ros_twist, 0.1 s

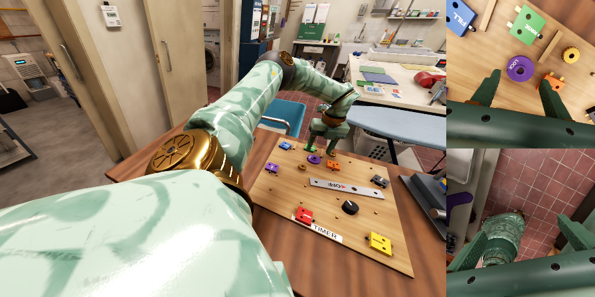R 444 -281 175, 0 0 -100, 0 -100 0, 110. L 527 547 66, 0 0 -100, 93 -36 0, 61. Base. Head 83 38. Camera 97 85 475, 9 78 -62, 99 -12 0

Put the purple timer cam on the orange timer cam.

right_twist: {linear: {x: 0.000, y: 0.000, z: 0.000}, angular: {x: 0.00, y: 0.00, z: 0.00}}
right_gripper: {position: 0.110}
left_twist: {linear: {x: -0.005, y: 0.005, z: -0.117}, angular: {x: -0.01, y: -0.04, z: -0.32}}
left_gripper: {position: 0.061}
cmd_vel: {linear: {x: 0.000, y: 0.000}, angular: {z: 0.00}}
head: {pan: 0.00, tilt: 0.00}
